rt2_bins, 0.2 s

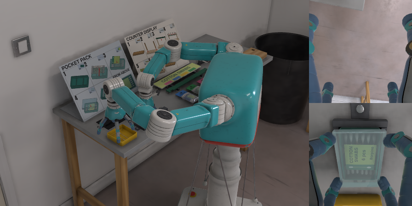R 409 94 838, 0 -1 -100, -35 94 -1, 82, tips 0 -49 123, 46 0 123, 0 46 123, -48 0 123. L 446 387 960, 1 -1 -100, -87 -50 -1, 126, tips 0 72 123, 72 0 123, 0 -73 123, -73 0 123. Base. Camera -129 1677 2000, 25 -80 -54, -95 -30 0

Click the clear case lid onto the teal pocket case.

0 128 128 125 128 128 128 120 128 128 128 128 128 128 128 128 128 128 128 128 128 128 128 128 128 128 0 128 128 128 128 128 128 128 128 128 128 128 128 128 128 128
